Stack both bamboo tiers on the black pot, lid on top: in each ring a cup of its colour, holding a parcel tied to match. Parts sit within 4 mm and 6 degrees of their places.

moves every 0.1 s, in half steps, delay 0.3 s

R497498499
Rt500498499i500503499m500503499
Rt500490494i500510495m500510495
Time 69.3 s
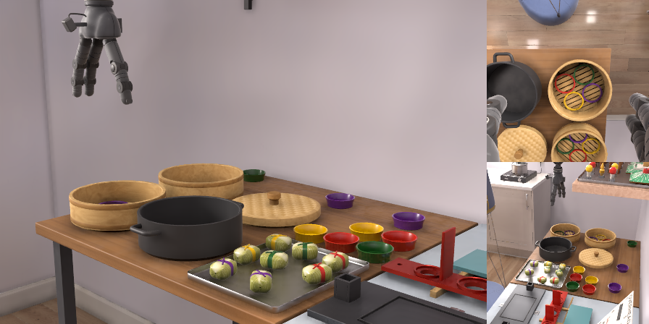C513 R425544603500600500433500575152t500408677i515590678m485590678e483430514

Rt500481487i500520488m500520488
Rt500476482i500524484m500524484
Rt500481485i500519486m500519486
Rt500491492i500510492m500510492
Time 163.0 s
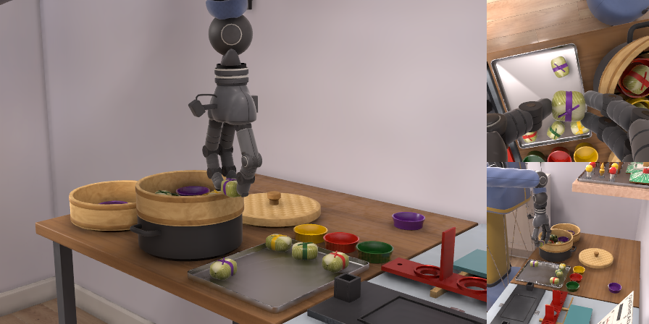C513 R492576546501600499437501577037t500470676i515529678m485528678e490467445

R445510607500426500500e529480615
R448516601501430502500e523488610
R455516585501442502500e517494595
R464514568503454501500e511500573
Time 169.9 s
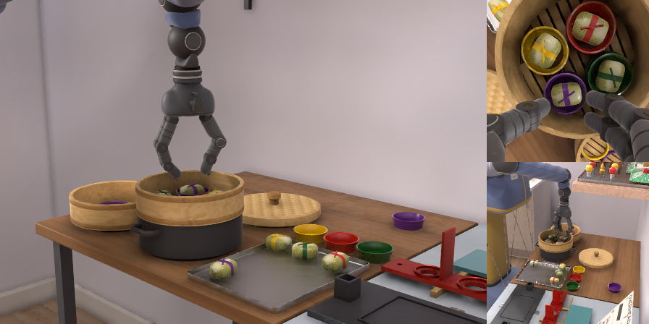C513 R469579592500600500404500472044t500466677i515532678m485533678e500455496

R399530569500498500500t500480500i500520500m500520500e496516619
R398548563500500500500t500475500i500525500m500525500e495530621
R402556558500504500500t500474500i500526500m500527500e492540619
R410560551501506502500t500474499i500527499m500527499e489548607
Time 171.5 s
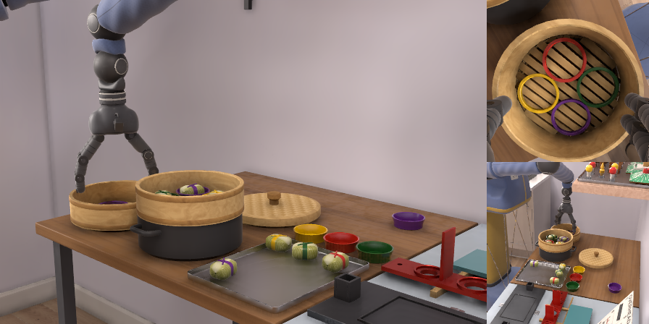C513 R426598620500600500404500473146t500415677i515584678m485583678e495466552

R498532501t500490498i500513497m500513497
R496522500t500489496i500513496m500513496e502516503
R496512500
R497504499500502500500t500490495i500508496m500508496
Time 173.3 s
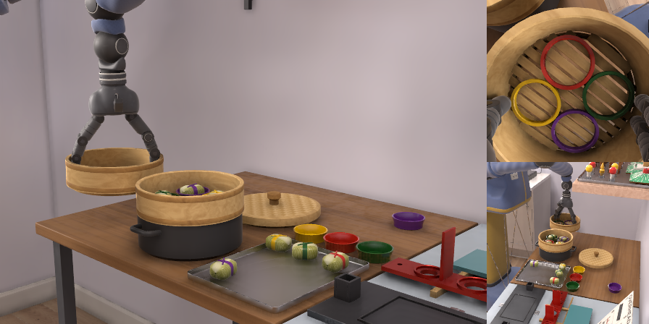C513 R427581619500600501403500475152t500415677i515596675m485596675e494452542

R568474434497520499500m500514492e501456395
R572484434500520500500e498468392
R571492432500518500500e508500388
R572498429499518498500t500484494e510518392
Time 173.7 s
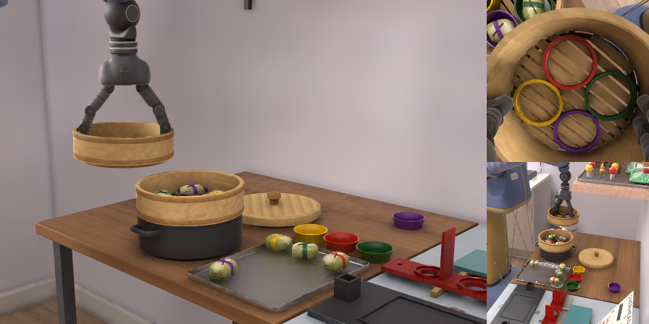C513 R439568608500600500400500491152t500417678i515598674m485598674e494442520

R573502431499516498500t500483494m500512493e508524395
R571502432499516498500t500483493i500512493e504524397
R568502434499516498500t500482492e499524405
R562504440499514498500t500481492i500512494e497526413
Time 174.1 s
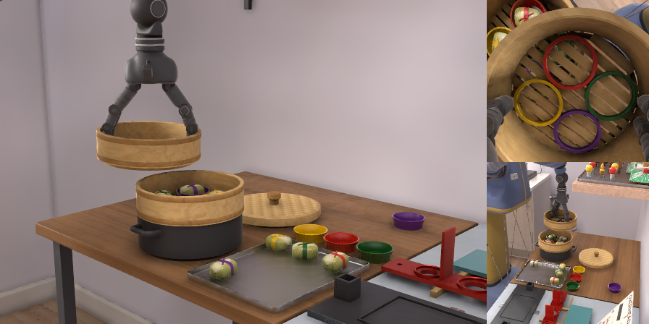C513 R458567590499600500400499506152t500417678i515599674m485599673e496444496

R544502457499510498500i500512494e497522439
R527498475499506498500m500512494e497514464
R511496491t500481492i500512493e499506482
hold
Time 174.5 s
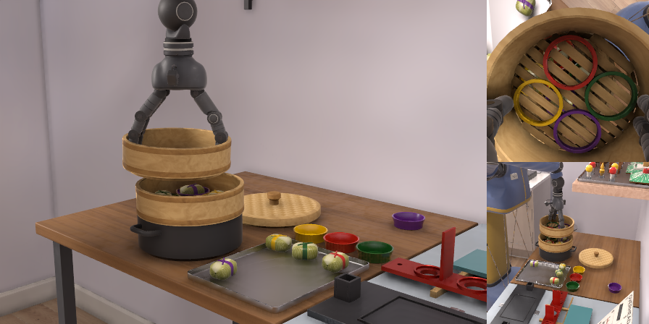C513 R470569578499600500401499516152t500417678i515598674m485598674e495449478

Rt500480492i500512493m500512493
R497496499
hold
Rt500480491
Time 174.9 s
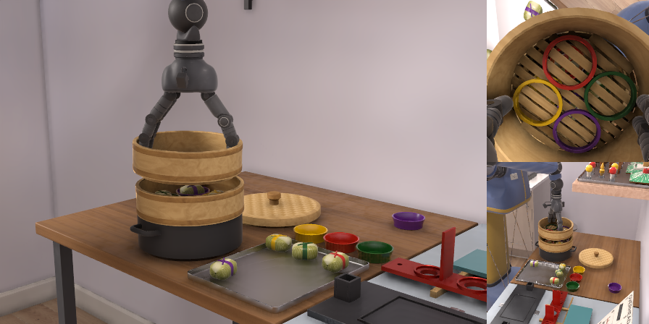C513 R473569576500600500402500517152t500416677i515597674m485597675e495449476

hold
Ri500514492m500514492
hold
Rt500480491
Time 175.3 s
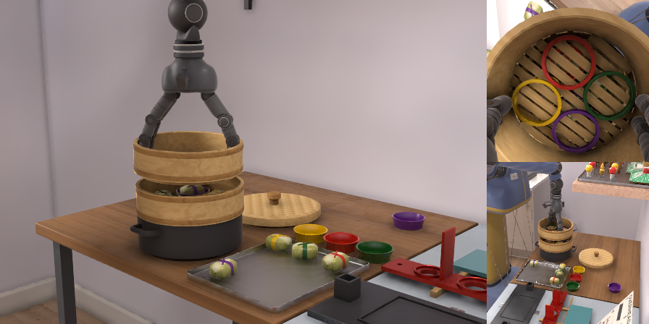C513 R473569576500600500402500517152t500415677i515596675m485596675e495449476

Rm500515492
Ri500515491
Rm500515491
Ri500516491m500516491
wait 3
Rm500516491
Ri500516491
R496504500498500497500
R496512500497500495500t500479490
R497516502498500497500
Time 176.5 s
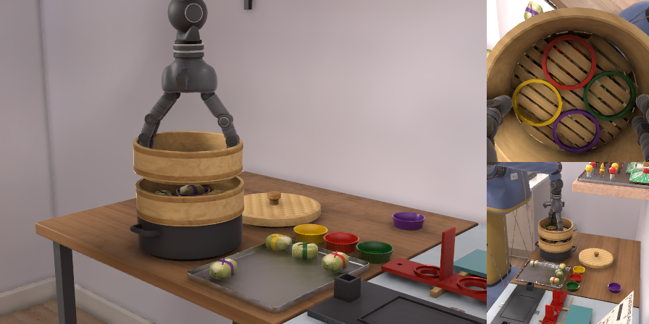C513 R473569576500600500402500517152t500415677i515597674m485597674e495449476

R498516501m500516491
R497514499t500478490i500516491
R497512499
R496508500t500478491i500517491m500517491
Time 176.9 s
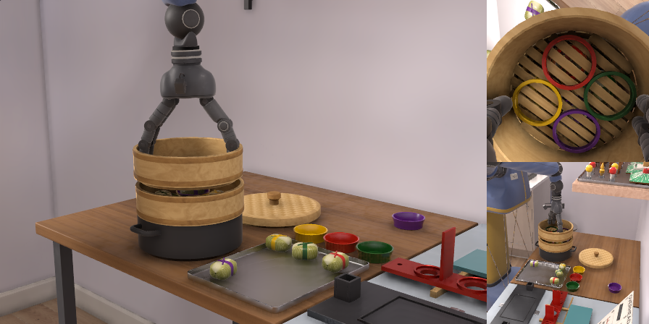C513 R473573576503600498402503517152t500415677i515597674m485597674e496451479

R497506502
hold
R497498499t500479491m500516490
Rt500478491
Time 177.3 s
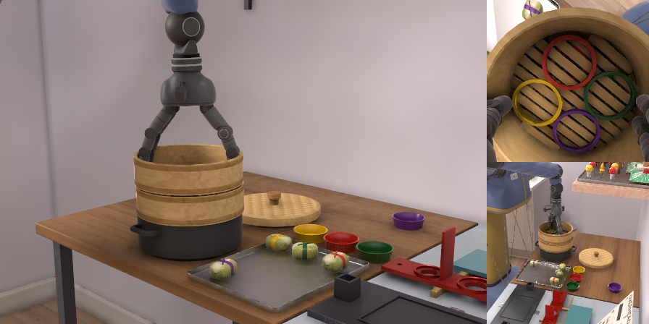C513 R473576576503600499402503517152t500416678i515597674m485597675e497453480

hold
Rt500478490
R496498500500500500500t500477489
Rt500476489
hold
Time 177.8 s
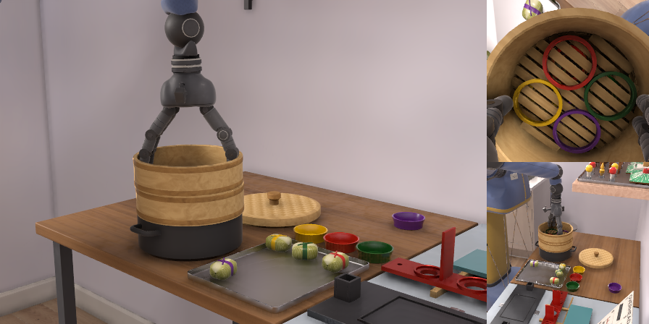C513 R473576576503600498402503517152t500416678i515598674m485597674e497453480

hold
Rt500476489
R498498501
Rt500475489i500517490
hold
Rt500475488m500517490
Rt500474487
Ri500517489
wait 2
Rm500518490
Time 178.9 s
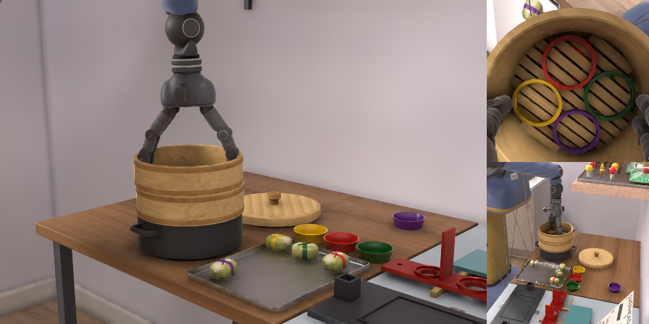C513 R473576576502600498402503517152t500415677i515597674m485597674e497453480

Rt500492497i500505498m500504499
R493498500t500496499i500494503m500492503
R491498501t500497499i500492504m500490503
R491498501t500499499i500492503
R491496501t500500501m500496502
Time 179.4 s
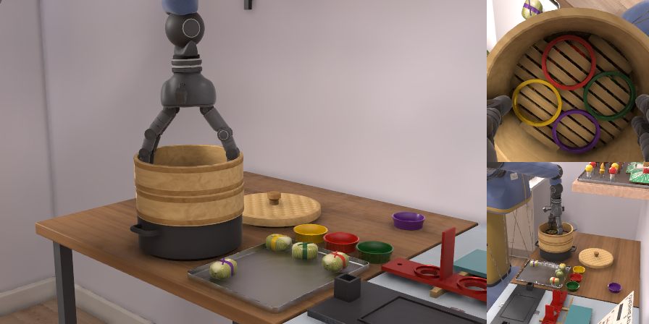C513 R473576576502600499402503517152t500415677i515596674m485596675e497453479

Rt500512504i500488504m500490504
Rt500501500i500498500m500498500
hold
Rt500494498
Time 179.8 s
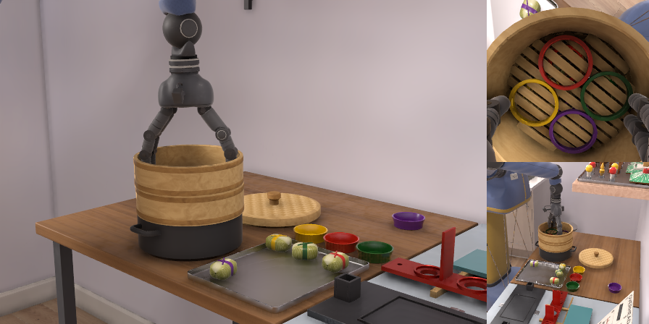C513 R472576576503600499402503517152t500413677i515587678m485587678e497453480

hold
Rm500501500
R496494500t500506499i500493500m500494500
R496480500t500513500i500487500m500487500
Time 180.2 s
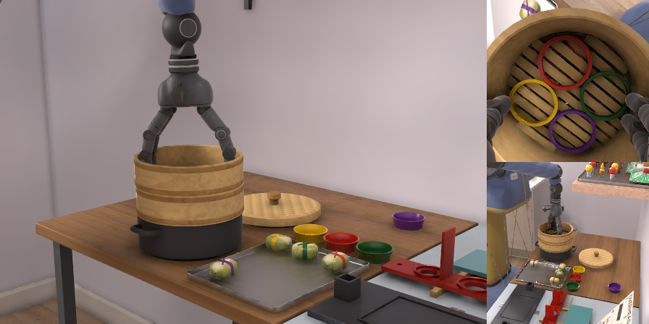C513 R472576576503600499402503517150t500413677i515586678m485585678e497453480

R498464501500502500500i500487500m500488500e491480489
R505446501500506500500t500508500i500488500m500488500
R520436502500514500500t500505500i500488500m500488500
R549444501502532499500t500505500i500487500m500488500e484478472
R580460501502550499500t500506500i500488500m500488500e481466479
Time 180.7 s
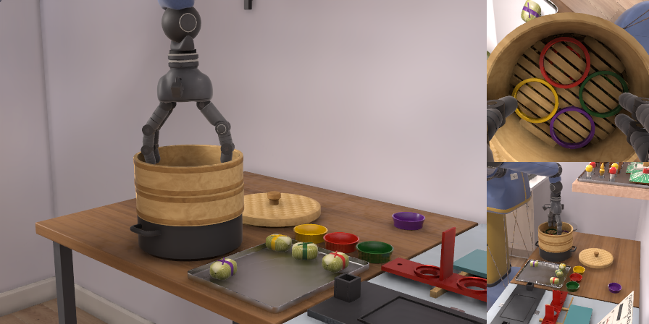C513 R472569576503600499402503519123t500426677i515571678m485571678e495448478

R602476503500560500500t500508500i500488500m500488500e489482486
R615490506502564499500t500509499i500488500m500488500e502510492
R620510506502562499500t500509500i500488500m500488500e511526498
R617524505502554499500t500509500i500488500m500488500e514530508
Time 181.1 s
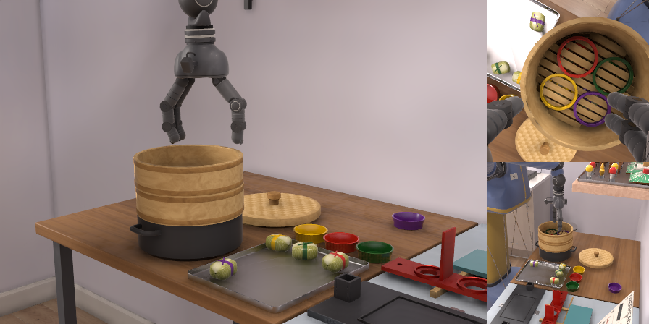C513 R486561576502600499411503546103t500432677i515557678m485558678e492442474

R612536508501542497500t500510500i500488500m500488500e518534519
R607546511501532497500t500510500i500488500m500488500e520536530
R602556516501522497500t500511500i500488500m500488500e521538539
R599560518501514497500t500512500i500488500m500488500e523548542
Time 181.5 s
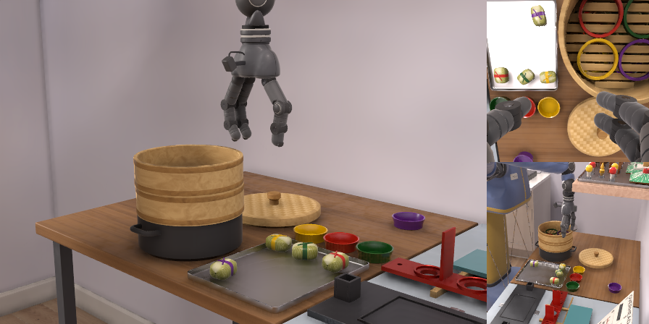C513 R516566577500600499442501582074t500445677i515541678m485541678e495448476

R590554519501508497500t500512500i500489500m500489500e523552542
R584546520501504497500t500512500i500495500m500495500e519544544
R587544525502502496500t500512500i500496500m500496500e518538557
R597548531t500512500e516538574
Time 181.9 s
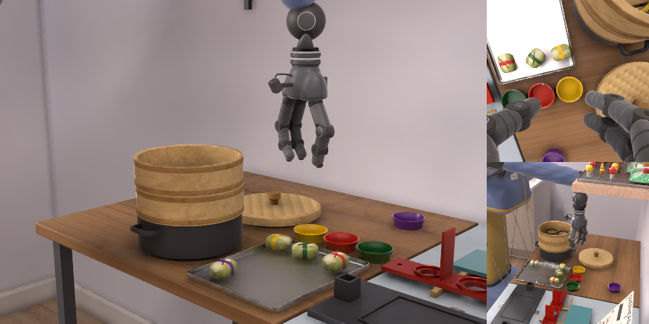C513 R536577580500600499453501588048t500457677i515528678m485528678e499457486

R604548534501498497500t500504499i500496499m500496499
R605546536501496497500t500501500i500499500m500499500
R605546536501496497500t500504499i500498499m500498499
R605546536501496497500t500512497i500493498m500492498
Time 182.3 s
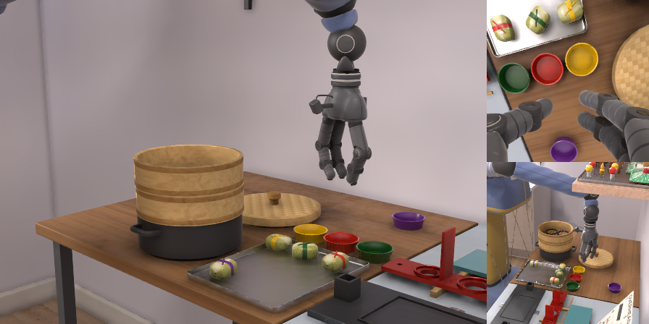C513 R558587586500600499455501589029t500472677i515523678m485523678e503464502

R595540534501494497500t500500501i500501500m500501500
R582536528t500499501i500503501
R563526523
R540518516500496496500m500502501e486576585
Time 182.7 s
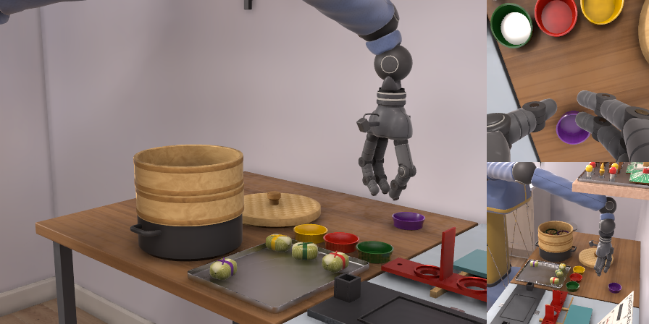C513 R582598593499600499452500588017t500479675i515518677m485518677e503477526

R520510509
hold
R497498502
hold
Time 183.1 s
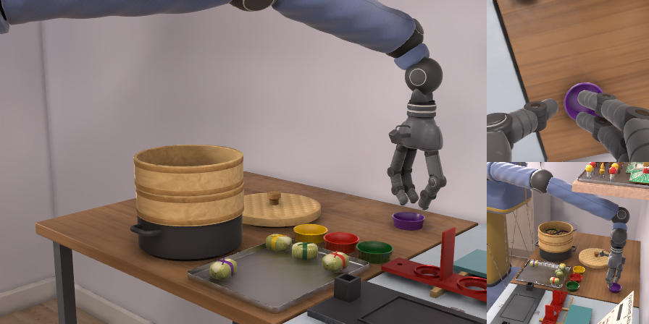C513 R595603597499600500450500587024t500476676i515522678m485523678e501489542

hold
R495510499
R495522499503500501500
R495534499
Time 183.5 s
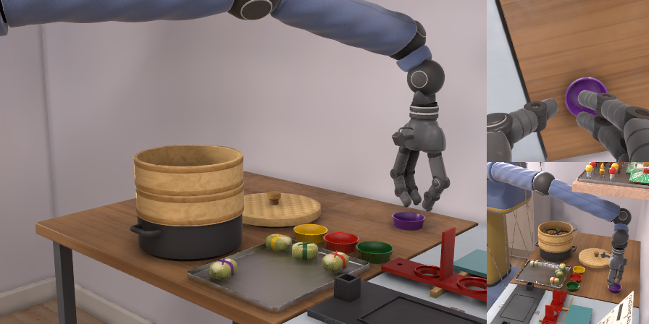C513 R596604598500600499450501587024t500476676i515522678m485523678e501489543

R497536499t500504500i500497500m500496500
R496530500i500496500m500495500
R493522500t500505500i500496500m500495500
R495510499t500504500i500496500m500495500
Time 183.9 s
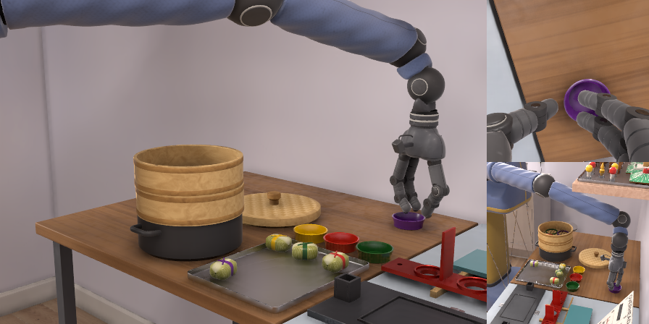C513 R596610598500600501450499587024t500476676i515522678m485523678e501495544

R495502499t500504500i500496500m500495500
Rt500504500i500496500m500495500
Rt500505500i500496500m500494500
Rt500501500i500499500m500499499
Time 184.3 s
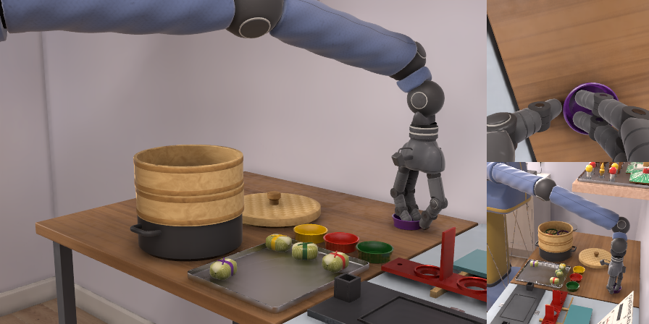C513 R596615598500600501450499587013t500482676i515517678m485517678e501497545

Rt500504498i500497499m500496498
Rt500509496i500494498m500493497
Rt500512495i500492497m500491497
Rt500511495m500491496
R495484499i500492497m500490497
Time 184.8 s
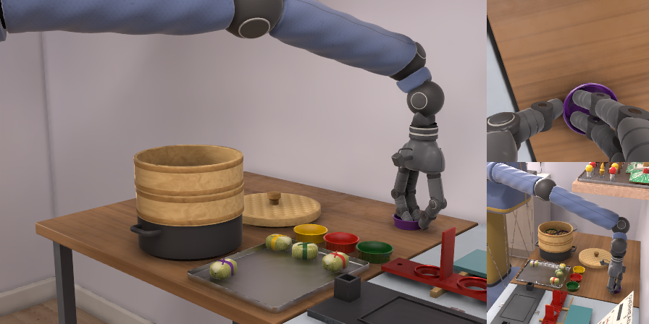C513 R596615598500600501450499587008t500484676i515515678m485514678e501497545

R492468498
R487442494499502498500t500510496
R477426488500504500500t500507498m500492497
R456432480498508501500t500505499i500493498m500493497
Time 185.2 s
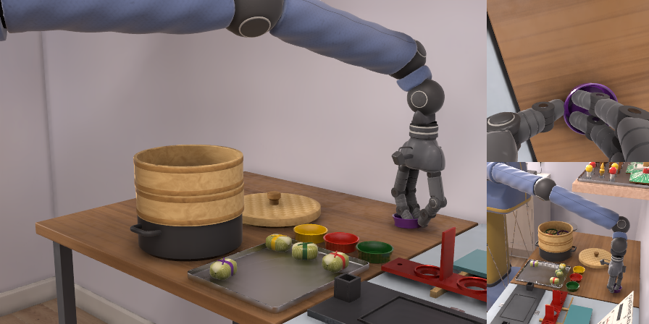C513 R596612598500600501450499587005t500486675i515514678m485513678e501495543

R434446472498512501500t500506498i500492497m500492496
R423454469501514502500t500508497i500491497m500491496e511456405
R410456462501516502500i500491496e506460396
R398458461499518503500e502470397
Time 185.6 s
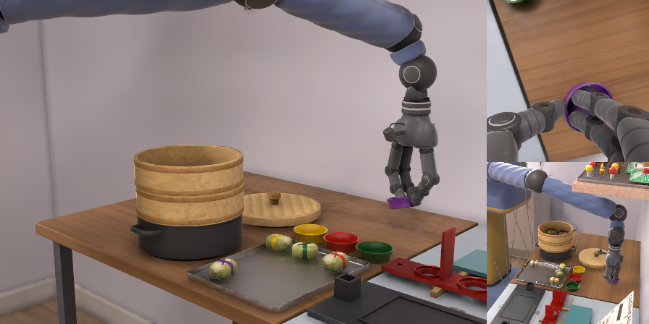C513 R585597593501600500456500590005t500486676i515514678m485512678e504481525

R389456459499520503500e498478399
R386454461499522503500e494484404
R386454461500522504500e491486415
R387452462500520504500e488486421
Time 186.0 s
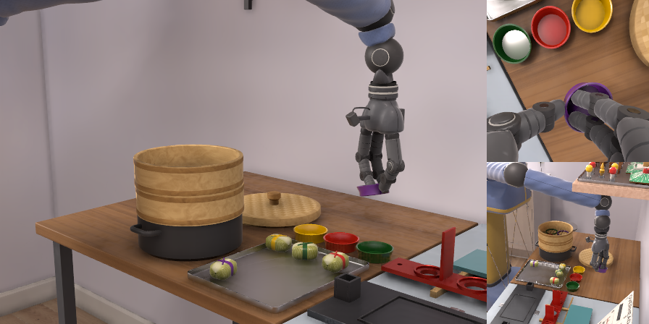C513 R566589586502600500468500595004t500486676i515514678m485512678e504472499

R389446466500520504500e487486431
R389442470499520503500e486484441
R390438475498518504500e487484450
R391434481499518505500e486484457
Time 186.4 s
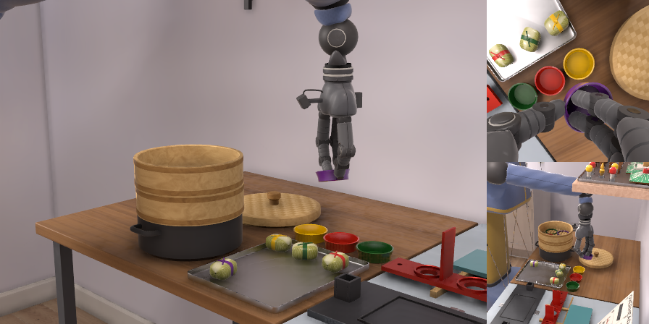C513 R539577577502600501485499599004t500486676i515514678m485512678e501467479

R391436488500516504500e486480469
R388438495499512503500
R385444506498508504500
R381460515498506504500e494470510
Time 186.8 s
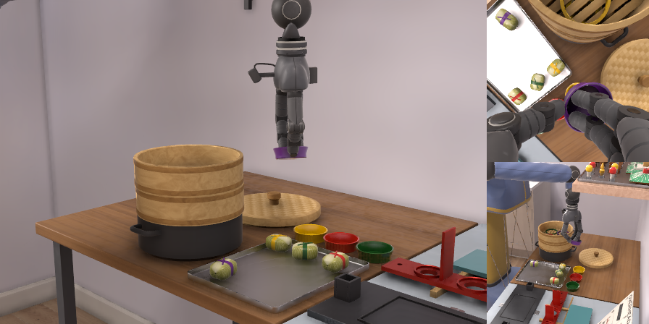C513 R518565573501600501496499600004t500486676i515514678m485512678e497462468

R382486524e489440525
R380508529e482414543
R392524529e487434549
R409528526e500476544
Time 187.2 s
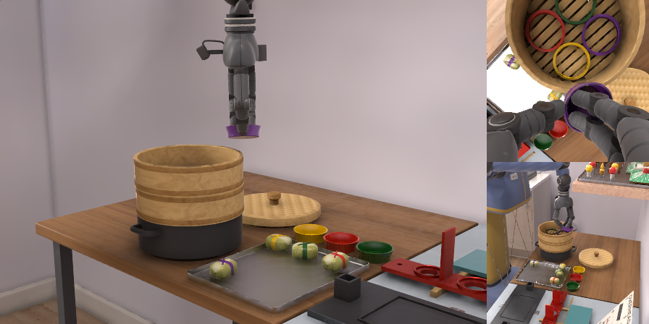C513 R493557576502600501501499600004t500486676i515514678m485512678e495453470

R437524519e507502531
R463516513e508510514
R481508507e505508504
Rt500505498i500494497m500493497
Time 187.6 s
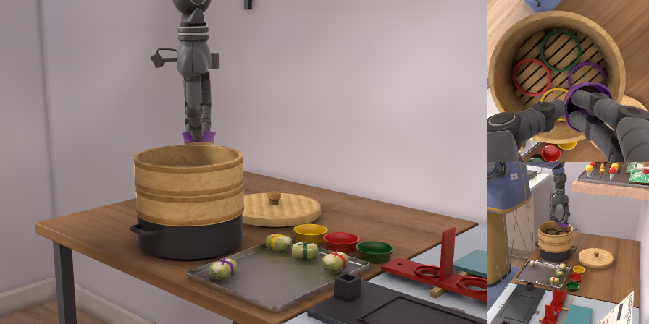C513 R474562581501600500501500600004t500486676i515514678m485512678e494443480

hold
hold
hold
hold
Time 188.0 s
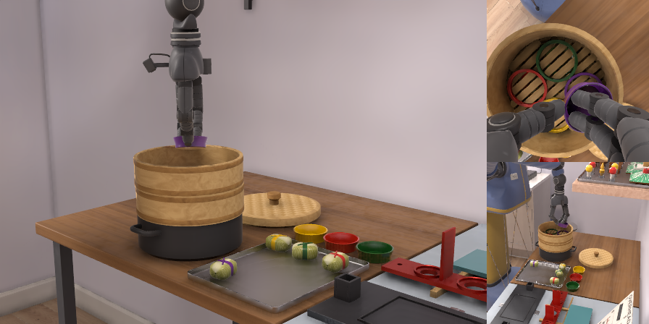C513 R471564582500600500501500600005t500486676i515514678m485512678e494444482

R498510504
R498526508
R498538513
R498542513
R498538508
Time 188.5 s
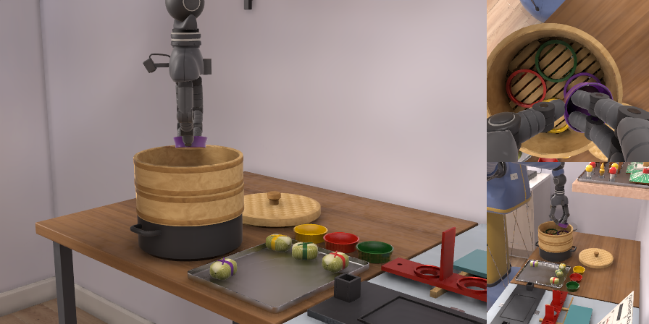C513 R471567583500600500501500600005t500486676i515514677m485512678e495446483

R497528502t500506498i500493497m500492496e508518505
R496520498m500493497e504512500
R495518496t500505499i500494498
R497516495t500506498i500495498m500495498
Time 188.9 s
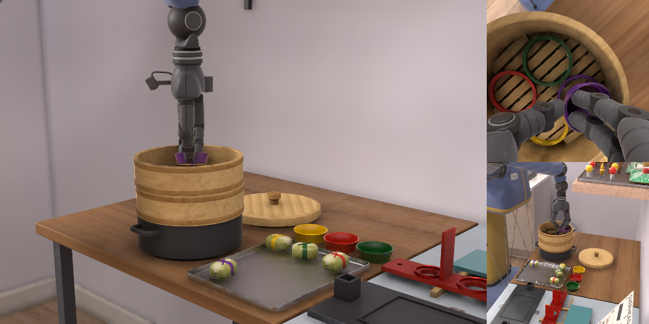C513 R472575585500600500501500600005t500486676i515514677m485512678e497450487

R499512494t500506498i500497499m500496499
R498506497t500503499i500499500m500499500
R496500498t500500499i500501500m500501500
R496498498t500499499i500503500m500502500
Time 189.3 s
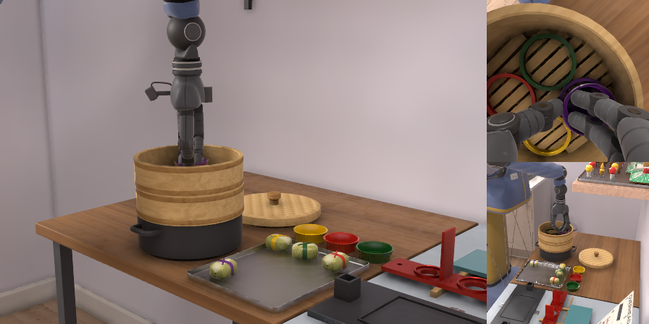C513 R472579583500600500501500600006t500483677i515513677m485511677e498452487

R498498497t500498499i500504500m500504500
Rt500497500i500505501m500505500
Rt500496500i500506501m500507500
Ri500504501
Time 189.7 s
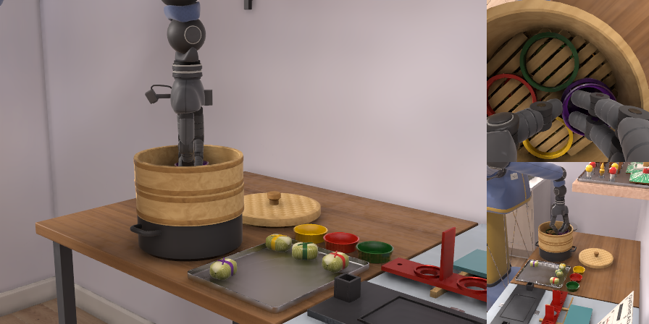C513 R472580583500600500501500600011t500481677i515515677m485514678e498453486

hold
R497496502
R497484502
R497470499
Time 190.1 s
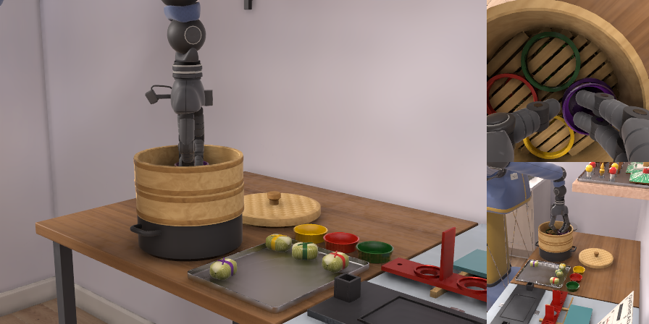C513 R472580582500600500501500600020t500478677i515520678m485520678e498453486

R503450498500496500500
R514436496500492500500e485472471
R543440491500478500500e483472464
R574452484499464498500t500498500i500502500m500502500
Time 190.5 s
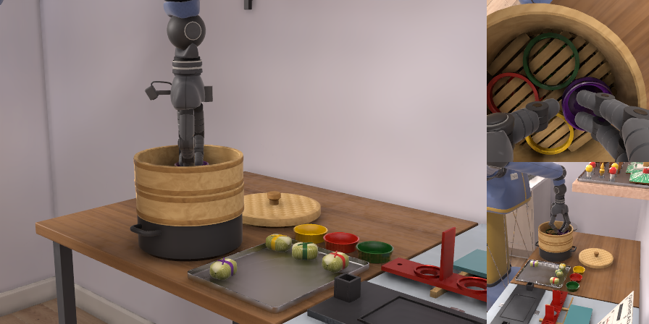C513 R472573582500600500500500600021t500478677i515520678m485521678e497450484

R594466479499454498500
R607480476500448500500t500499500
R611494476497444499500e496506474
R613506475499440498500e498504485
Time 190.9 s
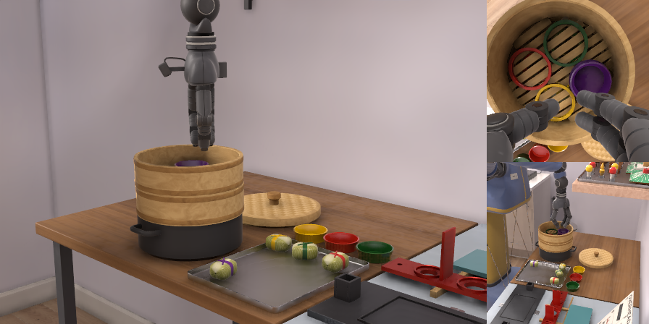C513 R484564580500600501480499598022t500477677i515521678m485522678e494446475

R609520475499440498500e503512493
R605534473500440496500e506518499
R601546475500440496500e509524504
R597552475500442496500e513526513
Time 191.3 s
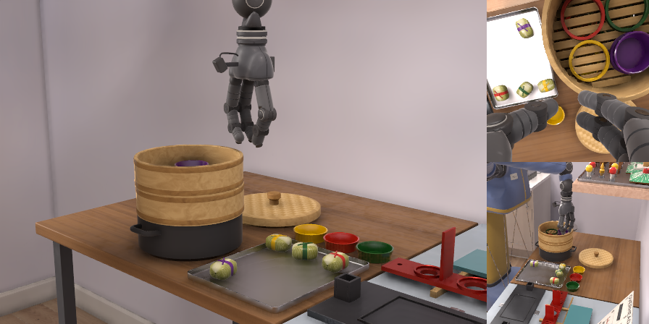C513 R510564574498600500440499580024t500476677i515522678m485523678e493447471

R595560476500442496500e514526520
R592562475500442496500e514526520
R588564476501444497500e518538522
R586564477501446497500e521556520
